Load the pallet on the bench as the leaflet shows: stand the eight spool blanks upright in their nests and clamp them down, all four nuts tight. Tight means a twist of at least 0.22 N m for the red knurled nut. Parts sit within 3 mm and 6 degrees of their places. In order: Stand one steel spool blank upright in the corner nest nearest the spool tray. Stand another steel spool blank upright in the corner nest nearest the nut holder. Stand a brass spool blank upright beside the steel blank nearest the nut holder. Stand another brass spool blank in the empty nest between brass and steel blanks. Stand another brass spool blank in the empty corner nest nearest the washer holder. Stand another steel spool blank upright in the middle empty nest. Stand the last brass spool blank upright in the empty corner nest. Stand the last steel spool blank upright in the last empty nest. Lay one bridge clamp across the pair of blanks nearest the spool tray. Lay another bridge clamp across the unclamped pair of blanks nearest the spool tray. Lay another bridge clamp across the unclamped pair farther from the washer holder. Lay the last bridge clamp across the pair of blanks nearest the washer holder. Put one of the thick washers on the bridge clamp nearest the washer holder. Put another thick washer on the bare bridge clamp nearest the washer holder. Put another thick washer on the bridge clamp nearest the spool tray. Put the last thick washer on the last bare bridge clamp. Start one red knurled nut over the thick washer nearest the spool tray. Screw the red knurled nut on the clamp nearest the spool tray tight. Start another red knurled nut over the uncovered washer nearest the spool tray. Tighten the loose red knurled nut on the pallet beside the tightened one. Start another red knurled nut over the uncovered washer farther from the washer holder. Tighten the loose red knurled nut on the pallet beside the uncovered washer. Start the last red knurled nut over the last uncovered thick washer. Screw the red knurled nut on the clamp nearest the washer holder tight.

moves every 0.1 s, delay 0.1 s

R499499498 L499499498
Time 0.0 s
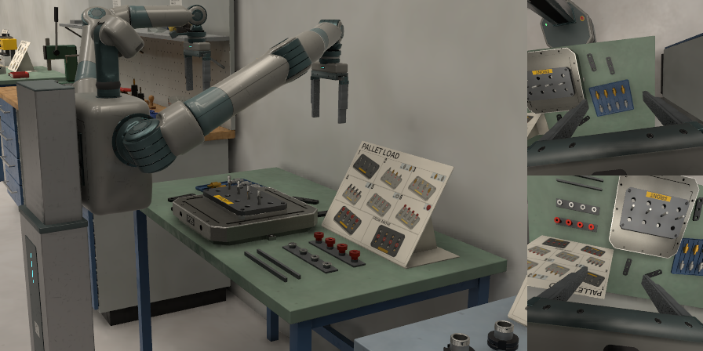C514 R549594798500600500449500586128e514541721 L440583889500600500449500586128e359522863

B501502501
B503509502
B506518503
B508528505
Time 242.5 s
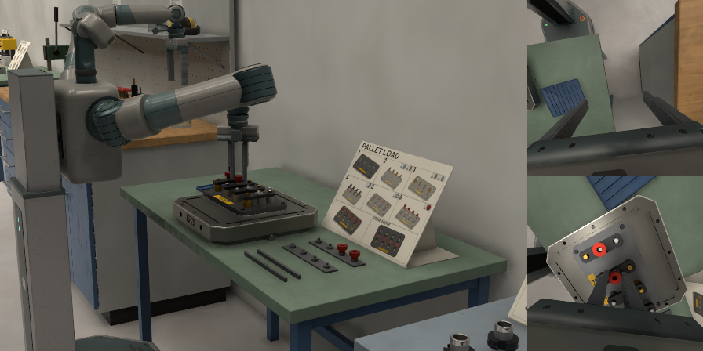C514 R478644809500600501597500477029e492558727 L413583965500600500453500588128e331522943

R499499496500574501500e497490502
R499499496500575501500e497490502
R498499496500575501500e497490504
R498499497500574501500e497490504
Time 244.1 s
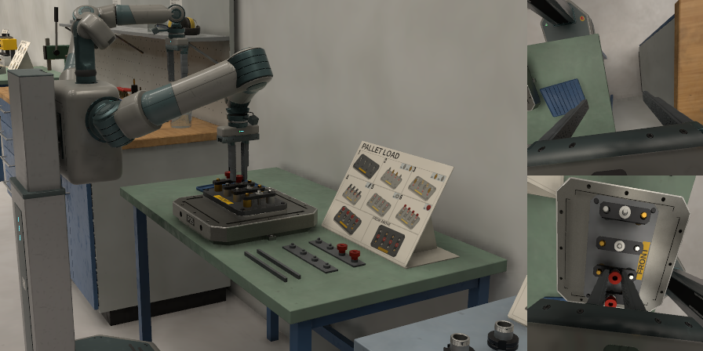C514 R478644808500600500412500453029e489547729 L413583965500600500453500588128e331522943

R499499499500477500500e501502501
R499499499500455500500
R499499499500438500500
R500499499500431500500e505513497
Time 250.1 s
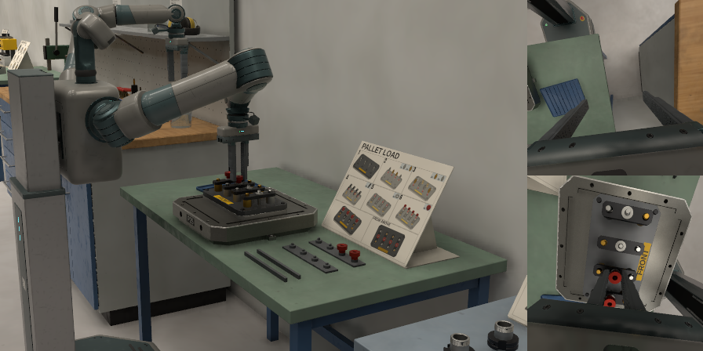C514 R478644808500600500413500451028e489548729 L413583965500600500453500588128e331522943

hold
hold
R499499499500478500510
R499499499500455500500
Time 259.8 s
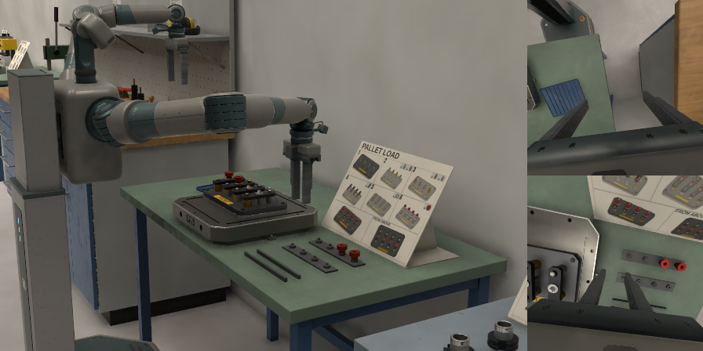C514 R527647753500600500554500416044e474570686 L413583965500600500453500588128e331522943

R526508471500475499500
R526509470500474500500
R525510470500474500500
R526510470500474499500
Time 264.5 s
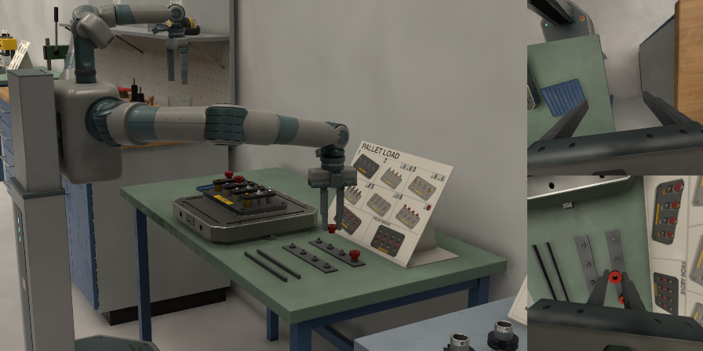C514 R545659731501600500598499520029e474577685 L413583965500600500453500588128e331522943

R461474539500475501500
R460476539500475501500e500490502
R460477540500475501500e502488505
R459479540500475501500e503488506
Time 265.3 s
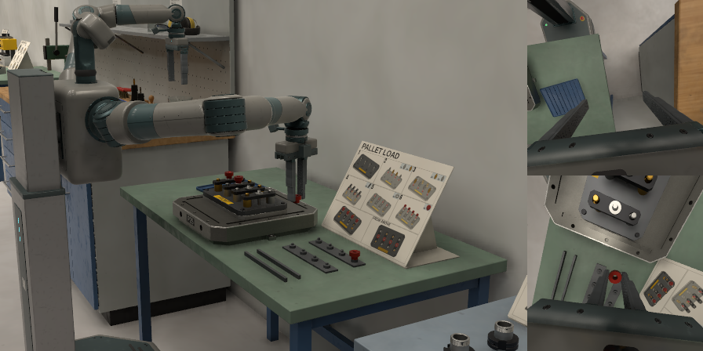C514 R521645757500600500572500569029e474571686 L414583965500600500453500588128e331522943

R458483540500475500500
R458484541500475501500e512482522
R458486541500475501500
R458486541500475501500
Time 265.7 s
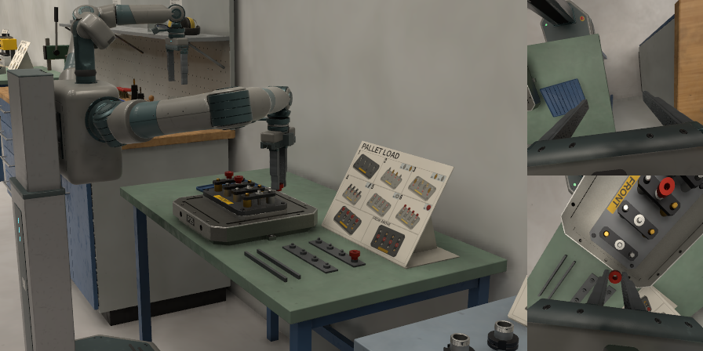C514 R508640770501600500550500587029e477567691 L414583965500600500453500588128e331522943

R457488541501475501500
R458492540501475501500
R460501538501476501500e515488534
R465510533500478500500e515492534
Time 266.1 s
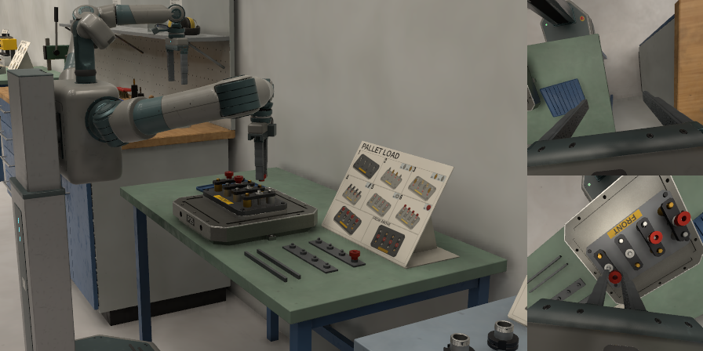C514 R495636784500600500523500597029e482562700 L413583965500600500453500588128e331522943

R476512523500485500500e511495524
R486510512
R494505504501497501500
hold
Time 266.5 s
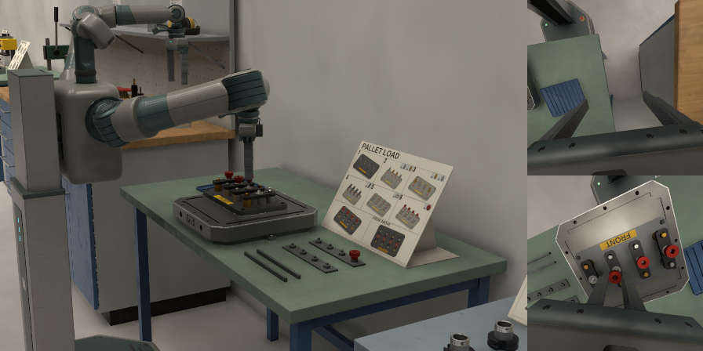C514 R487639793500600499504501600029e486559709 L413583965500600500453500588128e331522943

hold
hold
hold
R500501500
R500503500
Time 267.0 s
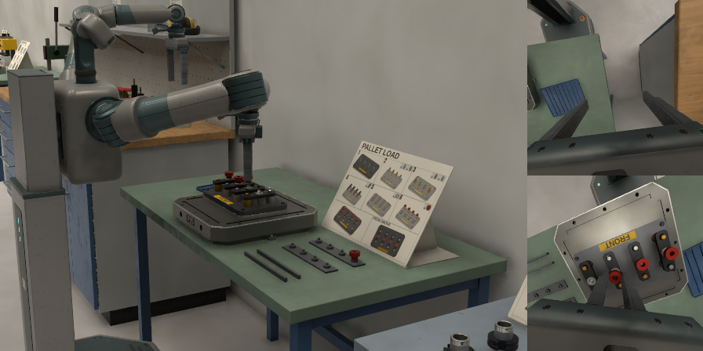C514 R486640793500600500503500600029e486560709 L413583965500600500453500588128e331522943

R500505500
R499505499
R499505499
R499505499500503499500
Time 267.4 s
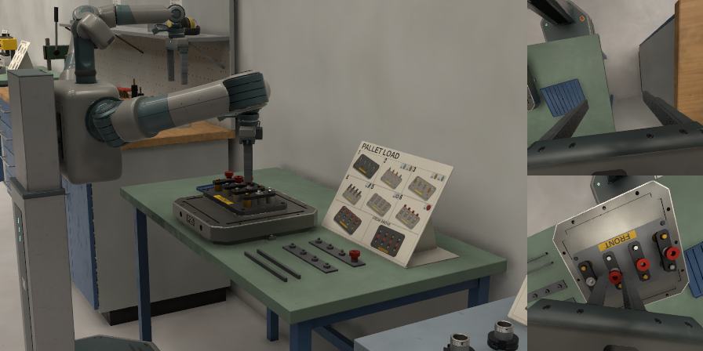C514 R486641793500600500503500600029e487560709 L413583965500600500453500588128e331522943

R499503499500522499500
R499502500500543500500e501498504
R499500500500560500500
R499500499500567501500e499493503
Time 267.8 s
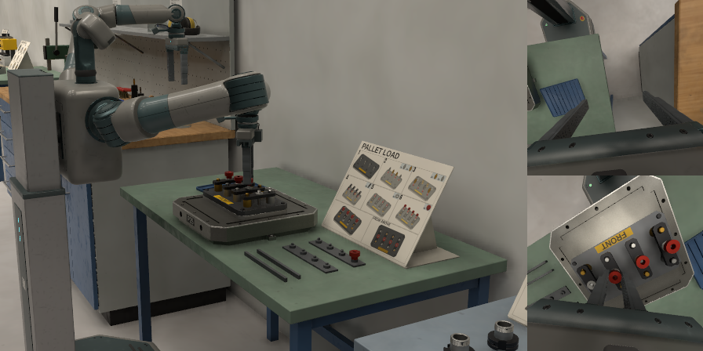C514 R486643793500600500523500597029e487561709 L413583965500600500453500588128e331522943

R499499499500570500500
R499499499500571500500
R499499499500572500500e499492503
R499499499500572500500
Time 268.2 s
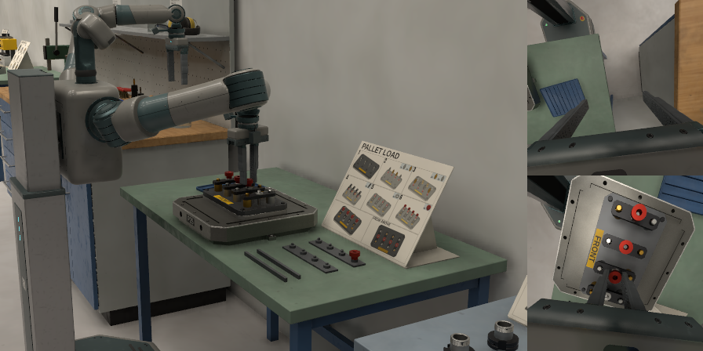C514 R486643793500600500583500555029e486559710 L413583965500600500453500588128e331522943

R499499499500572500500e499491504
R499499499500572500500
R498499499500572500500e498491503
R498499499500572500500
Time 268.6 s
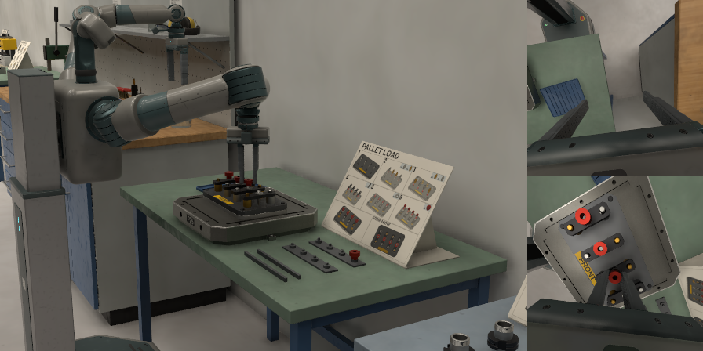C514 R487643793500600500598500478029e486556710 L413583965500600500453500588128e331522943

R498499499500571500500e498490504
R498499499500571500500
R498499499500572500500
R498499499500572500500e498490504
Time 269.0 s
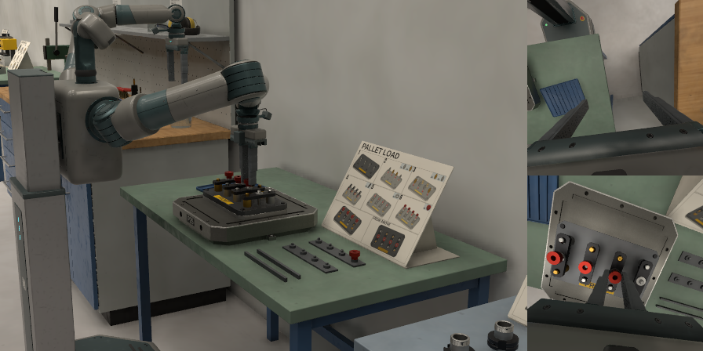C514 R487643793500600500553500415029e485553711 L414583965500600500453500588128e331522943

R498499499500572500500
R498499499500572500500e498489505
R498499499500572500500
R498499499500572500500e497487506
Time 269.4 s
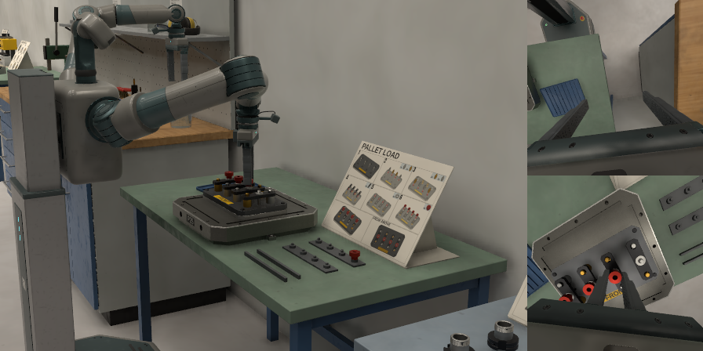C514 R487643793500600500476500403029e484551712 L414583965500600500453500588128e331522943

R498499500500572500500
R498498500500568500500
R498496500500549500500
R498495500500528500500e501501500
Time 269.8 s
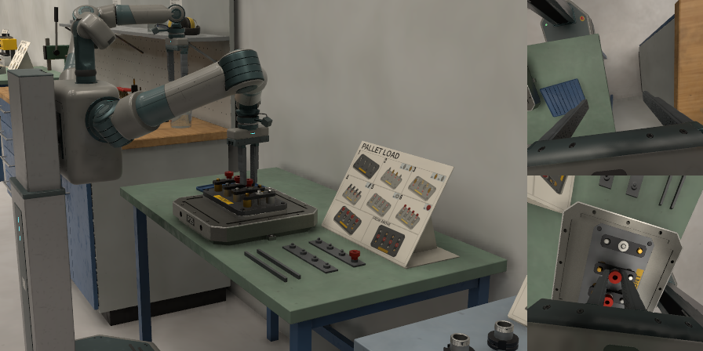C514 R487643793500600500414500449029e483547713 L413583965500600500453500588128e331522943

R498494500e501502499
hold
hold
hold
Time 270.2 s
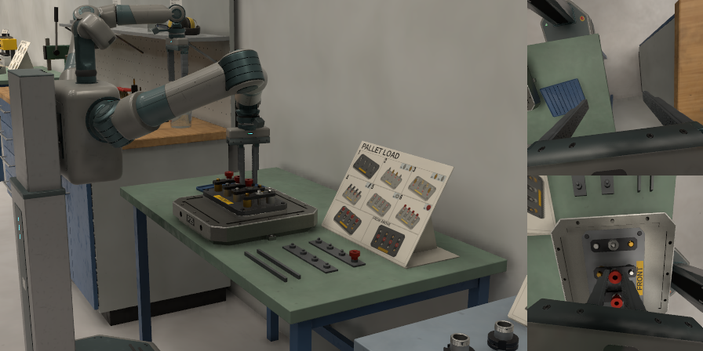C514 R487643793500600500404500472029e483547713 L414583965500600500453500588128e331522943

hold
R498497500500500500510
R499499500500497500500
R499500500500478500500e505512498
R500502499500458500500
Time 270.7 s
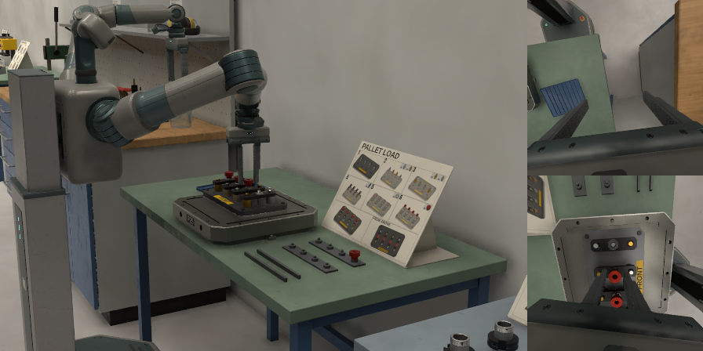C514 R486642793500600500404500471039e483547713 L413583965500600500453500588128e331522943

R500502499500442500500
R500500499500435500500
R499500499500432500500
R499499499500431500500
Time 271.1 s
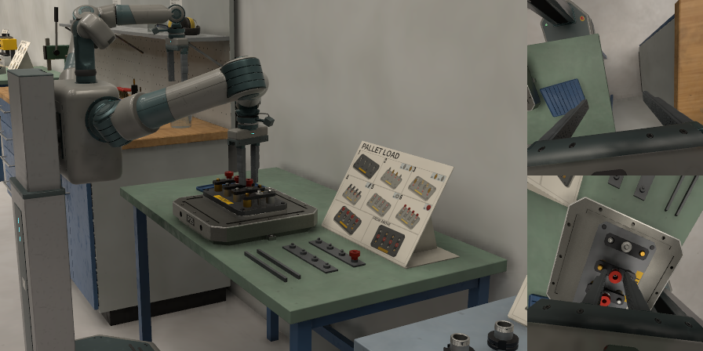C514 R487643793500600500432500426039e485552712 L414583965500600500453500588128e331522943

R499499499500430500500e503510498
R500500499500430500500
R500499499500430500500
R499499499500431500500e502508499
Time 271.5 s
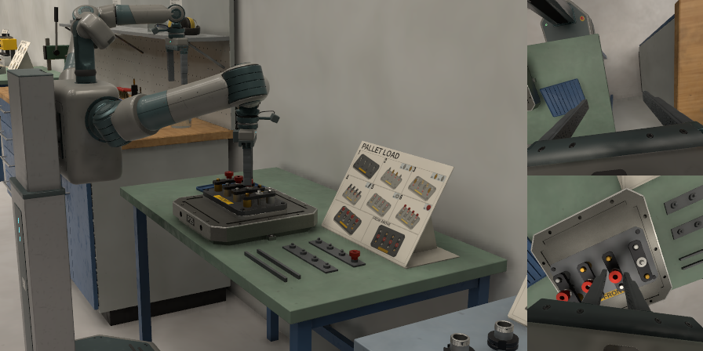C514 R486643793500600500503500400039e486556711 L413583965500600500453500588128e331522943

R499499500500431500500
R499499499500431500500e502506500
R499499499500430500500
R499500499500430500500e502506499
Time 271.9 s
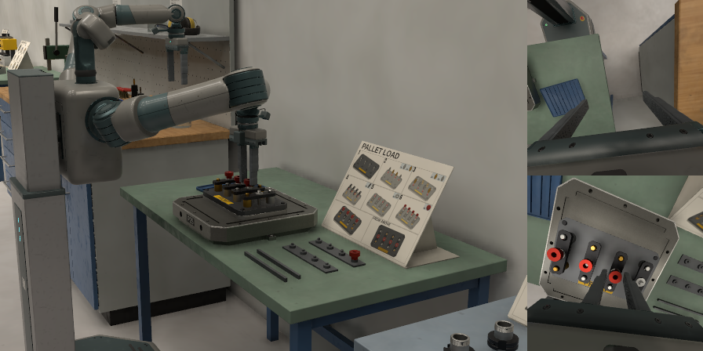C514 R486643793500600500572500431039e486559710 L413583965500600500453500588128e331522943

R499500500500430500500
R500499500500431500500e502506500
R499499499500431500500
R499499499500431500500e501505498
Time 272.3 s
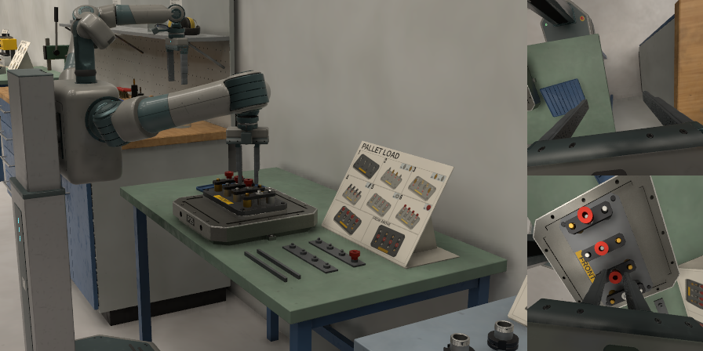C514 R486643793500600500600500501039e487561710 L413583965500600500453500588128e331522943

R499499499500430500500
R500499499500430500500
R500500499500430500500e502506501
R500500499500431500500
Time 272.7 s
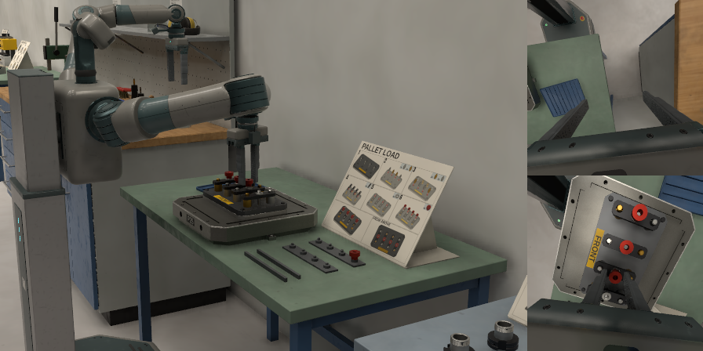C514 R486643793500600500571500571039e487563709 L413583965500600500453500588128e331522943

R499500499500431500500
R499499500500431500500e502505502
R499499500500430500500
R499499500500437500461
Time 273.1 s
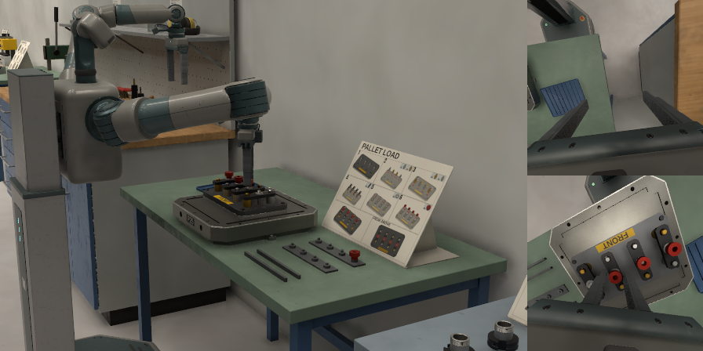C514 R486643793500600500501500600039e488565709 L413583965500600500453500588128e331522944

R499499499500473500500e501502503
R499499499500515500500
R499500499500547500500e499493503
R499499499500562500500
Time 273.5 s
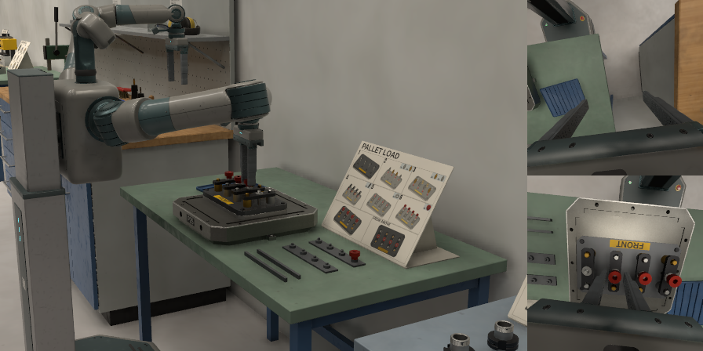C514 R486643793500600500462500593039e488566709 L413583965500600500453500588128e331522944

R500499500500567500500
R500499499500568500500
R500499499500569500500e500495504
R499499499500569500500
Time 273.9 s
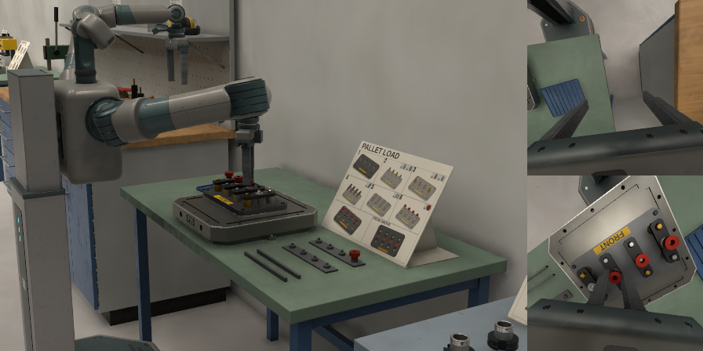C514 R486643793500600500531500595029e487564709 L413583965500600500453500588128e331522943

R499499499500570500500e499492503
R499499499500570500500
R499499499500570500500
R499499499500569500500e499493503
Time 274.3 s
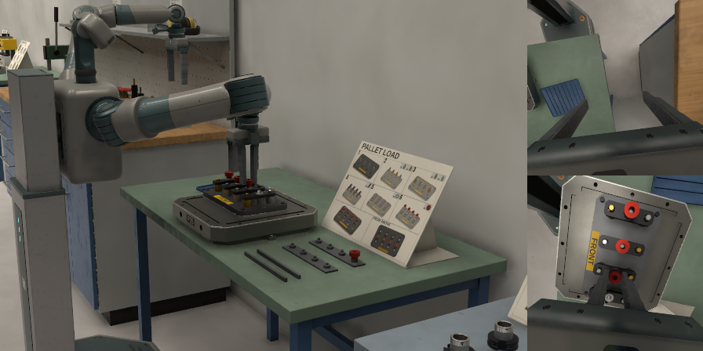C514 R486643793500600500589500546029e487562709 L413583965500600500453500588128e331522943

R499499499500569500500
R499499499500569500500
R499499499500570500500e499492502
R499499499500570500500
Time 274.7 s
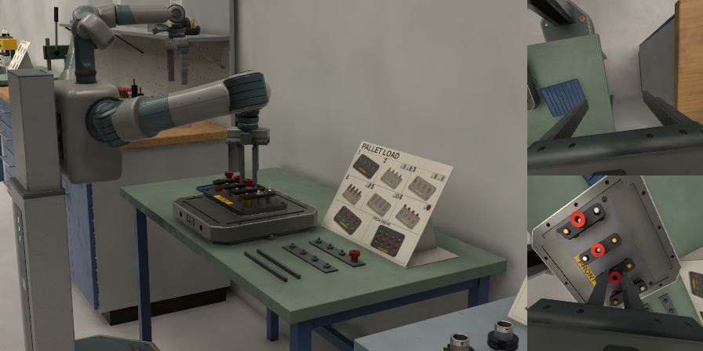C514 R487643793500600500596500471029e487560710 L413583965500600500453500588128e331522943

R499499499500570500500
R498499499500569500500e499492503
R498499499500569500500
R498499499500569500500e499492503
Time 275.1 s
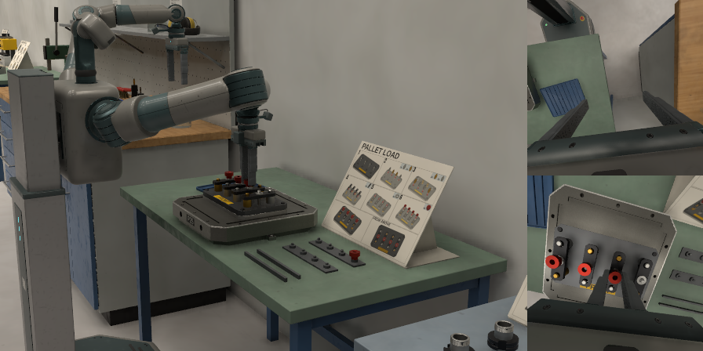C514 R487643793500600500548500412029e486558710 L414583965500600500453500588128e331522943

R498499499501569500500
R498499499501570500500e498491503
R498499499501570500500
R498499500500570501500
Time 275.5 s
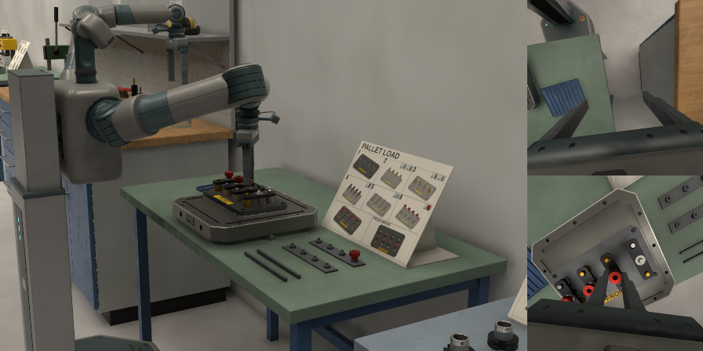C514 R487644793500600500473500404029e486556711 L414583965500600500453500588128e331522943

R498499500500569501500e499491504
R498499500500566500500
R498499500500548500500
hold
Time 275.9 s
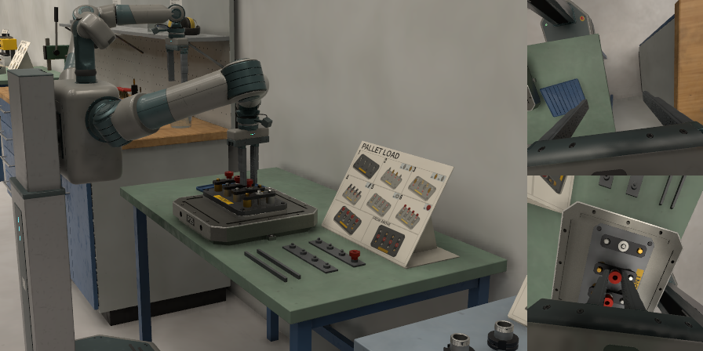C514 R487644793500600500414500449029e485553711 L414583965500600500453500588128e331522943

hold
hold
hold
hold
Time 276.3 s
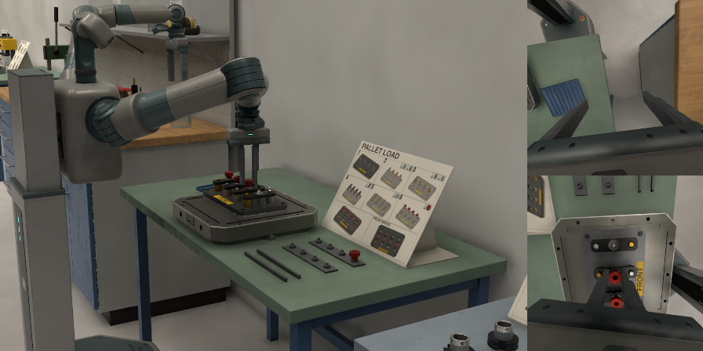C514 R487644793500600500404500471029e485552712 L414583965500600500453500588128e331522943

R499499500500477500510
R499499500500454500500e502506499
R499499500500435500500
R499499499500428500500e502508499
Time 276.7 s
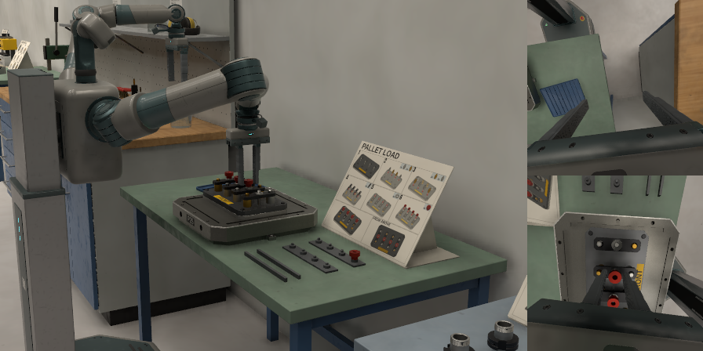C514 R486643793500600500412500453039e485553712 L413583965500600500453500588128e331522943

R500499499500426500500
R500499499500426500500
R499500499500426500500e503509500
R499499499500426500500
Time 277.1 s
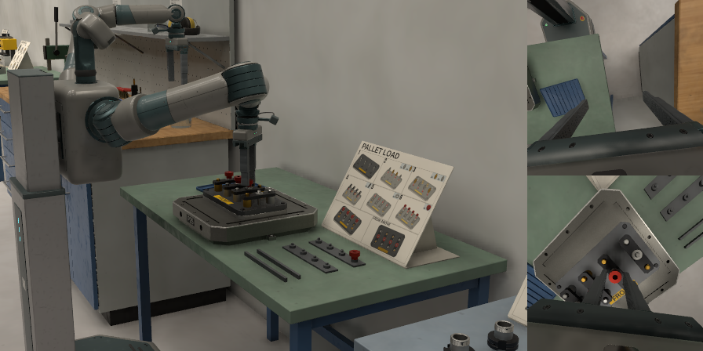C514 R486643793500600500473500404039e486556711 L413583965500600500453500588128e331522943

R499499499500425500500e502506499
R499499500500425500500
R499499500500425500500
R499500500500426500500e502506499
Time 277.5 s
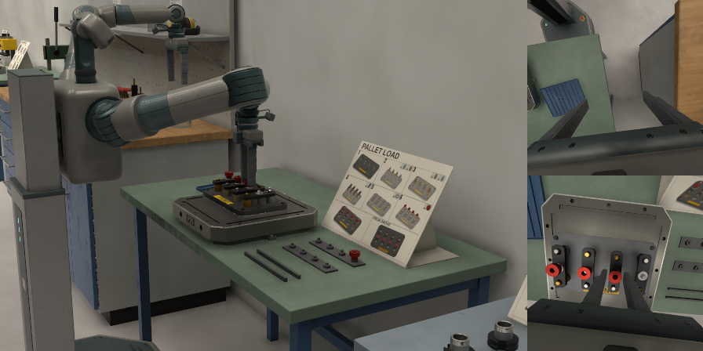C514 R486643793500600500553500415039e486558710 L413583965500600500453500588128e331522943

R499500499500426500500
R500499499500426500500
R500499499500425500500e502507499
R500499499500425500500
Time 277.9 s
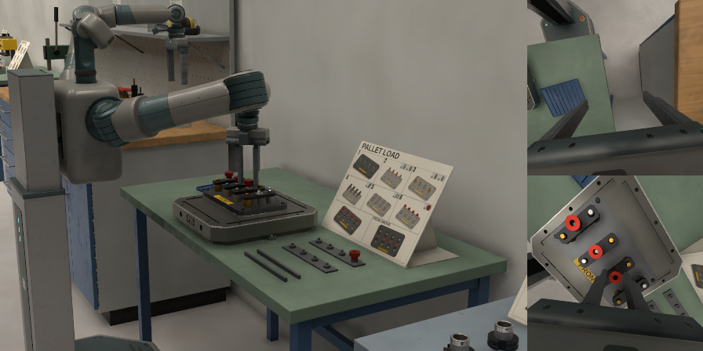C514 R486643793500600500598500481039e487560710 L413583965500600500453500588128e331522943

R499500499500425500500
R499499499500425500500e502507502
R499500499500425500500
R499499500500426500500e501503501
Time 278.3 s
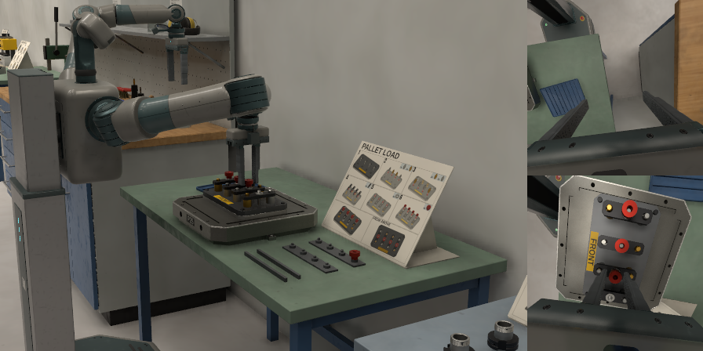C514 R486644793500600500580500560039e487563709 L413583965500600500453500588128e331522943

R499499499500426500500
R499499499500426500500
R500499499500425500500e502506501
R500499500500433500462
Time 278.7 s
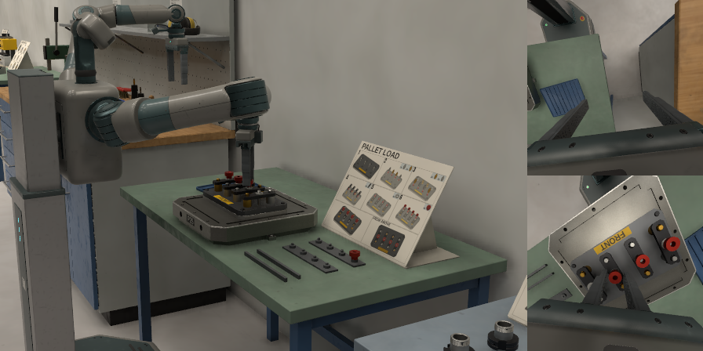C514 R486643793500600500510500600039e487565709 L413583965500600500453500588128e331522943

R500500500500471500500
R499500500500515500500e501499504
R499500500500549500500
R499500500500565500500e500495503
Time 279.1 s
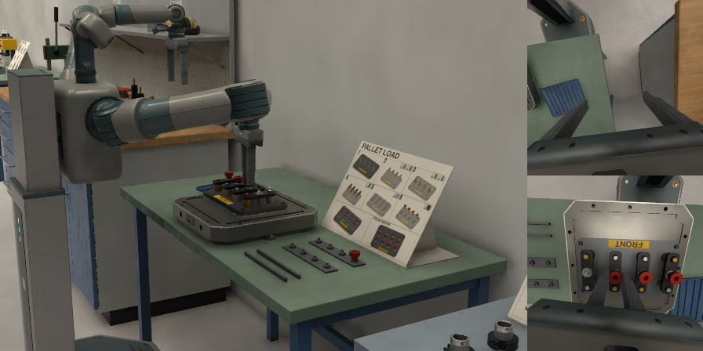C514 R486643793500600500467500594028e488566709 L413583965500600500453500588128e331522943

R499500499500571500500
R499500499500573500500e499493503
R499500499500574500500
R499500499500574500500
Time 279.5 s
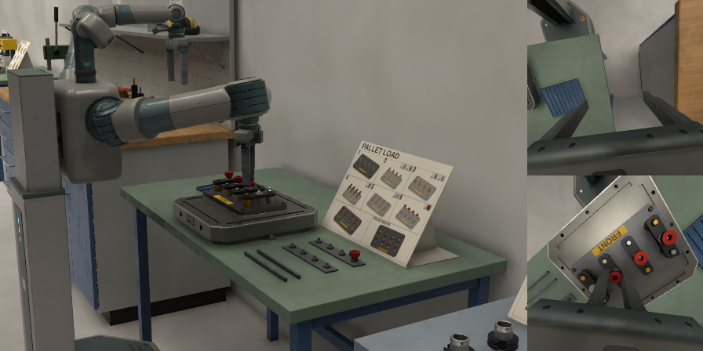C514 R486643793500600500540500592028e488564709 L413583965500600500453500588128e331522944

R499500499500574500500e499493503
R499500499500574500500
R499500499500574500500
R499500499500574500500e500494503
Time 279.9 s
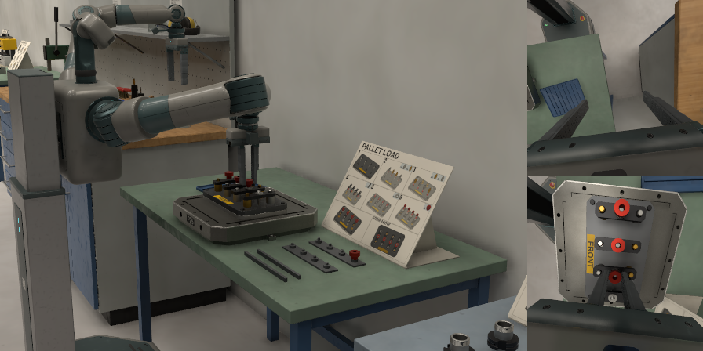C514 R486644793500600500594500533028e487562709 L413583965500600500453500588128e331522943

R499500499500573501500
R499500499500573501500e499491503
R499500499500574501500
R499500499500574500500
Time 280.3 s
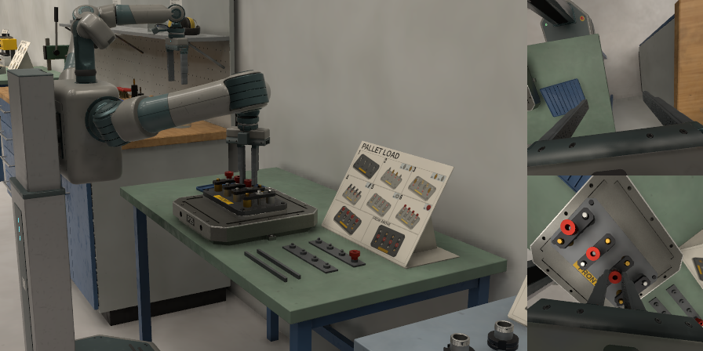C514 R487644793500600500589500454028e487560710 L413583965500600500453500588128e331522943

R499500499500574500500e499492503
R499500499500574500500
R499500499500574500500
R499500499500574500500e499492504
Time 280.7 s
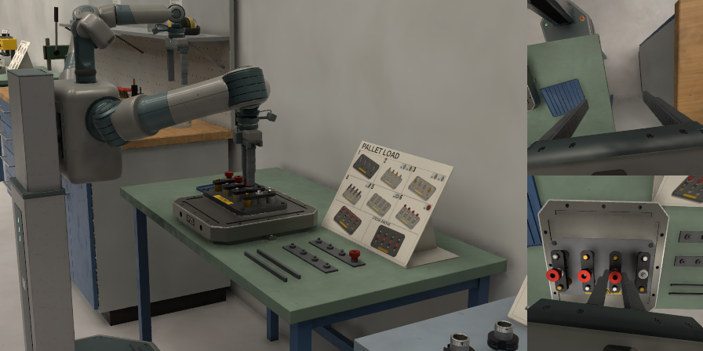C514 R487644793500600500526500403028e486557710 L413583965500600500453500588128e331522943

R499500499500573500500
R499500500500573500500e498489504
R499500500500574500500
R499500500500570500500
